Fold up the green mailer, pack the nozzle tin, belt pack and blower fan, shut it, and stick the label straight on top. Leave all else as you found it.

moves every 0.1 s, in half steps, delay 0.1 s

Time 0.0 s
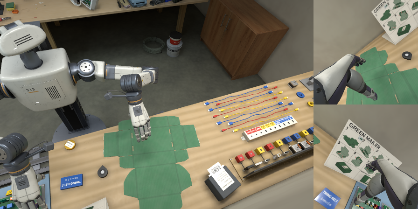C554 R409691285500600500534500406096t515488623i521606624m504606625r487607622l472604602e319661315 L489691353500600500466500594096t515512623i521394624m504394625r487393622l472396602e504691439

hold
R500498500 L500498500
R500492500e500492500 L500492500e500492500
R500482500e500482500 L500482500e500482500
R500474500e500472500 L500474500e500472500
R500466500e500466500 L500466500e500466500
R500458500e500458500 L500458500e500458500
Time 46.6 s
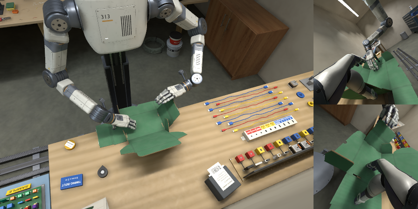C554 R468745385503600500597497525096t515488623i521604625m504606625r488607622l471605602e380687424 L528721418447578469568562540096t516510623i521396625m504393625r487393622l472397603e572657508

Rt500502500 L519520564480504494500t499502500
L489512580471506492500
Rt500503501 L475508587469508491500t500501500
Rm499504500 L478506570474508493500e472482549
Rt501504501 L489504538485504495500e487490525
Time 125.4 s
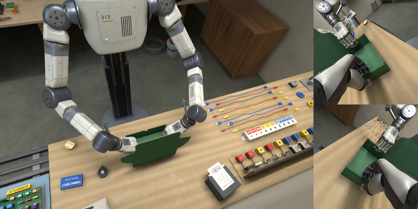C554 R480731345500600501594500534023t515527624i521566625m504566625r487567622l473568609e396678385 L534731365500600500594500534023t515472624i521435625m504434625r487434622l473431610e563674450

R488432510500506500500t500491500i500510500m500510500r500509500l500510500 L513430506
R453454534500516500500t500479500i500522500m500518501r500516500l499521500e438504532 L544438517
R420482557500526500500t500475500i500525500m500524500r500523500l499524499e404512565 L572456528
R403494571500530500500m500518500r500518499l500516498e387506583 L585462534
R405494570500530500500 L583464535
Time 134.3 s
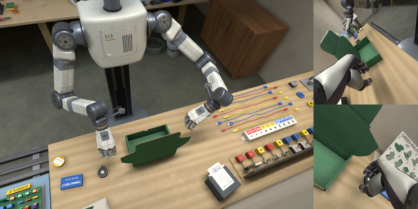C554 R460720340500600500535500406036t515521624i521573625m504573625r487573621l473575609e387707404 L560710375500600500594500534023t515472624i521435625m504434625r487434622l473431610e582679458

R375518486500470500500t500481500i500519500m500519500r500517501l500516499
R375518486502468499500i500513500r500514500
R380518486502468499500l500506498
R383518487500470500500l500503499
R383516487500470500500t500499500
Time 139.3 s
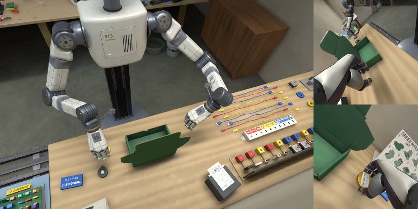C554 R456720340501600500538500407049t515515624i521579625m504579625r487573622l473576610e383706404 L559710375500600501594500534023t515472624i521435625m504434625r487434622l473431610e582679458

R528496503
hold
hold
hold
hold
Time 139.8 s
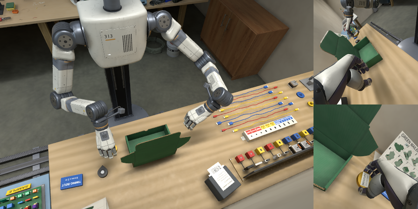C554 R460719340501600500535500406049t515515624i521579625m504579625r487573622l473576610e388707403 L559710375500600500594500534023t515472624i521435625m504434625r487434622l473431610e582679458

R540500515
R579500528
R606500537
R606500537e580504480
R603498536e562488456
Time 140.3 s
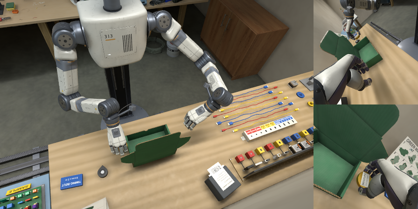C554 R474719345500600500535500406049t515515624i521579625m504579625r487573622l473576610e398709402 L559710375500600500594500534023t515472624i521435625m504434625r487434622l473431610e582679458

R602498535e551474435
R600500534e560474445
R603502536e577484472
R604500538e591490497
R603498536500500500500e592490508
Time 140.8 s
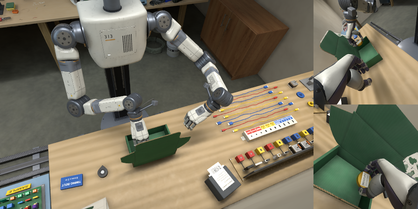C554 R502720354500600500535500406049t515515624i521579625m504579625r487573622l473576610e418705392 L559710375500600501594500534023t515472624i521435625m504434625r487434622l473431610e582679458

R602504535e586480498
R597514531e571468474
R580542518e546462457
R558570501t501515498i499492500m501494499e524462452
R532592487e504474465
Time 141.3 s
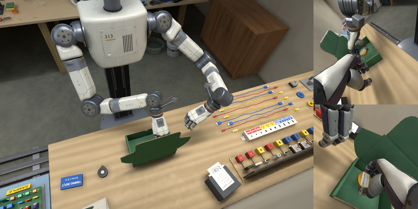C554 R524727360500600500535500406049t515515624i521579625m504579625r487573622l473576610e434697386 L560710375500600500594500534023t515472624i521435625m504434625r487434622l473431610e582679458

R514594481e497492488
R503580486e494506506
R500558496t501511499i499494499m500495499e496510512
R498532501t500504500i500498500m500498500e497506507
R498514501t500499500i500501500m500501500r500501500l500501500
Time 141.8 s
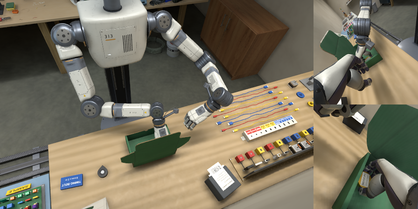C554 R526744358500600500535500406050t515514625i521579626m504579625r487573622l473576610e433697386 L559710375500600500594500534023t515472624i521435625m504434625r487434622l473431610e582679458

Rt500497500i500503500m500503500r500504500l500504500
Rt500495500i500505500m500505500r500506500l500506500
R500500500t500490500i500509500m500510500r500515500l500512500
Rt500493500i500507500m500507500r500512500
Ri500504500m500505500l500506499
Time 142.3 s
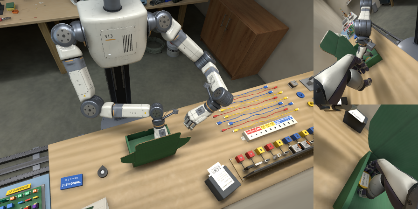C554 R526744358500600500535500406067t515506625i521588626m504588626r487586622l473588609e433697385 L559710375500600500594500534023t515472624i521435625m504434625r487434622l473431610e582679458

R500494500l500502499
R499468503
R499434506
R495408518m500499500l499504499
R483400525t500497500i500503500m500502500r500504500l499507498
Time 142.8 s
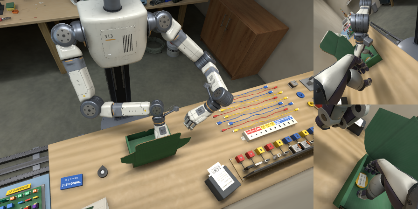C554 R525733359500600500535500406069t515505625i521589626m504589626r487588622l473587610e433696384 L559710375500600500594500534023t515472624i521435625m504434625r487434622l473431610e582679458

R449428509500502500500e466496479
R414464481501504502500e429502474
R391488462501504502500e404506475
R388492457501504502500e397506480
R390492461500504500500e396500485
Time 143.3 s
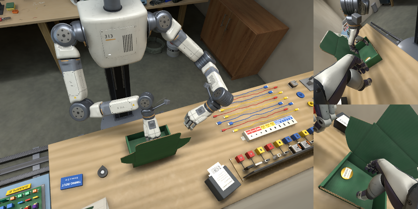C554 R509723357500600500533500405074t515502625i521592626m504591626r487592622l473593608e422696380 L559710375499600500594500534023t515472624i521435625m504434625r487434622l473431610e582679458

R391492462500504500500e395494488
R391490462500504500500
R392490460
R392490460501504502500
R392492460
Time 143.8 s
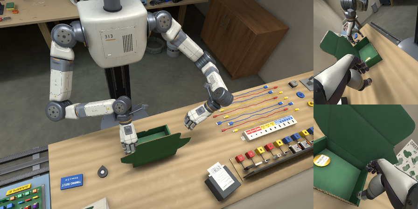C554 R482721347501600500530500405074t515502625i521592626m504591626r487592622l473593608e396695378 L559710375499600500594500534023t515472624i521435625m504434625r487434622l473431610e582679458

R392494460500504500500e394464505
R392494457500504500500e394456508
R394500451500504500500e400452514
R398506446500504500500e409452517
R402516442500504500500
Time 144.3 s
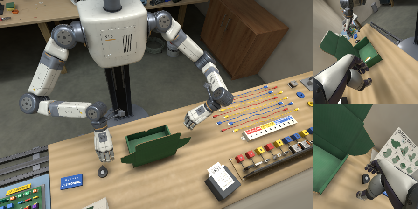C554 R453720335500600500526500404074t515502625i521592626m504591626r487592622l473593608e366684381 L559710375500600500594500534023t515472624i521435625m504434625r487434622l473431610e582679458

R404520438500504500500
R406524437500504500500
R406524434500504500500
R408524433500504500500
R405526432500504500500
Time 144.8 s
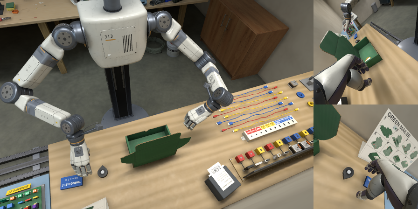C554 R432725321501600500524500403074t515502625i521592626m504591626r487592622l473593608e353675385 L559710375500600500594500534023t515472624i521435625m504434625r487434622l473431610e582679458

R406526434500504500500
R414522439498504501500e476466503
R444514460e487478501
hold
R499500498
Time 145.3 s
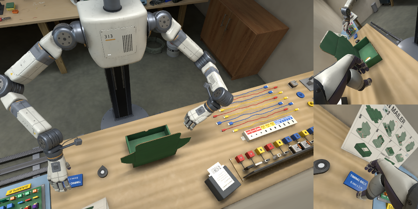C554 R413730308500600500521500402074t515502625i521592626m504591626r487592622l473593608e346667386 L559710375500600500594500534023t515472624i521435625m504434625r487434622l473431610e582679458

hold
hold
R500542500500498500500t501501500i500501500r500498500l500499500
R498578501t501506501i500498500m500498500
R498588504t500501500i500501500m500499500
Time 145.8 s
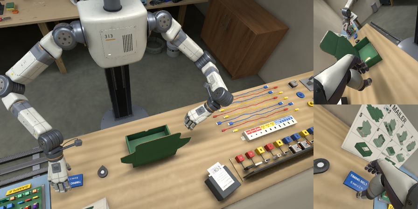C554 R413734308500600500522500402074t515502625i521592626m504591626r487591622l473591608e347668387 L559710375500600500594500534023t515472624i521435625m504434625r487434622l473431610e582679458

R498564501500498500500t500506500i500498500m500498500
R500532500t500498500l499503499
R500512500t500503500m500498500
Rt500497500m500500499
Rt500503500i500497500m500494500r500495500l499496500
Rt500509500i500490500m500488500r500488500l499489500
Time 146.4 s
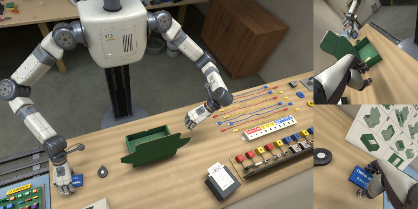C554 R413745308500600500523500403069t515506625i521590626m504589625r487590622l473590609e350674388 L559710375500600500594500534023t515472624i521435625m504434625r487434622l473431610e582679458

Rm500488500r500488500
Rt500509500i500490500m500488500r500488500
Rt500497500i500493500m500499500r500495500l500499499
Rt500503499i500500499m500499499r500499500l500499500
Rt500511498i500500499r500499500
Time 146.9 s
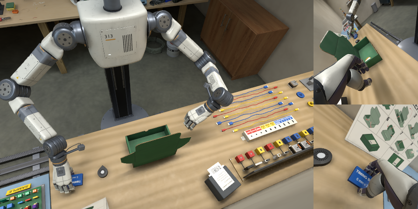C554 R413745308500600500523500403052t516511625i521578626m504577626r487576622l472579609e350674388 L559710375500600500594500534023t515472624i521435625m504434625r487434622l473431610e582679458

Rt500517498i500499499m500497499
R500494500t500513499i500496500
R500468500t499514498i500491499m500491499l500496500
R503438501500498500500r501497499
R513424509500486500500
